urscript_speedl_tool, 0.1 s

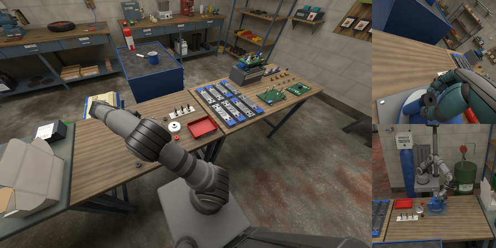R -284 527 439, 0 100 0, 55 0 84, 23, tips 12 20 105, 20 55 105, 5 56 105. Base. Camera 659, 0 78 63, 100 0 0

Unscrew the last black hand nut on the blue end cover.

speedl(in_tool([0.002, -0.002, 0.004, 0.02, -0.01, -2.07]), a=5)
rq_move(228)
set_thumb([0.002, 0.009, -0.003])
set_index([0.000, 0.000, 0.000])
set_middle([0.000, 0.000, 0.000])
set_base([0.000, 0.000, 0.00])
